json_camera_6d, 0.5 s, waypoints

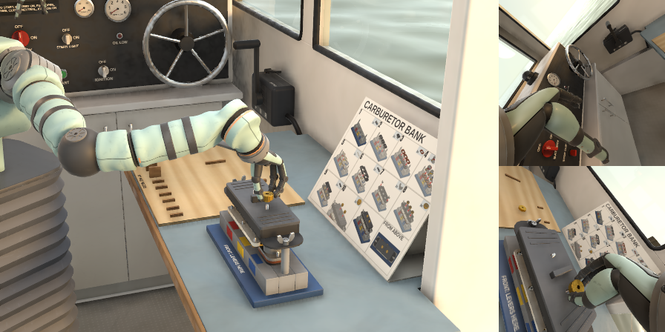R 36 56 1435, 0 92 38, 72 -26 64, 19, tips 12 22 105, 18 54 106, 3 54 104. L -669 -467 2151, 0 92 39, -63 30 -71, 81, tips 13 10 103, 18 -89 104, 3 -89 105. Base. Camera 786, 0 -92 -39
{"right": {"position": [0.036, 0.056, 1.435], "rotation": [-0.692, -0.277, 0.666, 0.721, -0.262, 0.641], "gripper": 0.019, "thumb": [0.012, 0.022, 0.105], "index": [0.018, 0.054, 0.106], "middle": [0.003, 0.054, 0.104]}, "left": {"position": [-0.669, -0.467, 2.151], "rotation": [0.775, 0.248, -0.581, -0.631, 0.302, -0.714], "gripper": 0.081, "thumb": [0.013, 0.010, 0.103], "index": [0.018, -0.089, 0.104], "middle": [0.003, -0.089, 0.105]}, "base": [0.000, 0.000, 0.000]}

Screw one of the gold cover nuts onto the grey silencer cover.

{"right": {"position": [0.036, 0.056, 1.434], "rotation": [-0.691, -0.278, 0.668, 0.723, -0.261, 0.640], "gripper": 0.005, "thumb": [0.014, 0.032, 0.103], "index": [0.018, 0.046, 0.104], "middle": [0.003, 0.053, 0.105]}, "left": {"position": [-0.670, -0.467, 2.151], "rotation": [0.775, 0.248, -0.581, -0.632, 0.302, -0.714], "gripper": 0.081, "thumb": [0.013, 0.010, 0.103], "index": [0.018, -0.089, 0.104], "middle": [0.003, -0.089, 0.105]}, "base": [0.000, 0.000, 0.000]}
